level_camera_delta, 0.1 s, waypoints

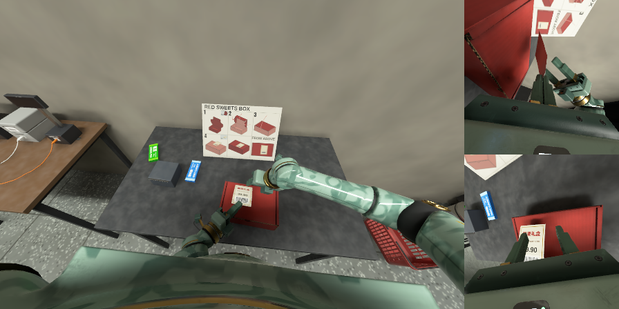R 98 575 302, -30 91 30, 94 34 -9, 56. L 25 585 221, 67 15 73, 4 -98 17, 0. Base. Head 5 51. Camera 1536, 0 78 63, 100 0 0

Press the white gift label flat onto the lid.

R500499500 L517501496500500500499 B500500500
